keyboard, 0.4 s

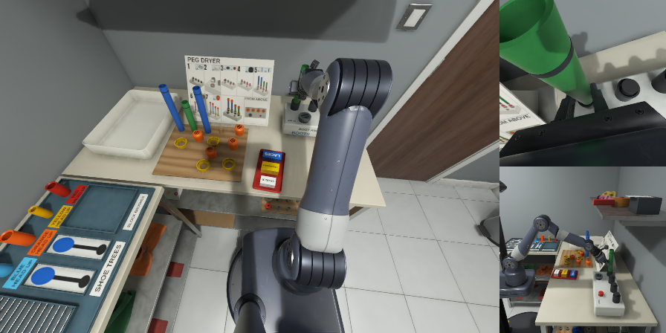R 232 483 745, 8 69 72, 99 0 -11, 31. Base. Head 0 56. Camera 643, 0 83 56, 100 0 0

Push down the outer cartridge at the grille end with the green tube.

> f21 x31
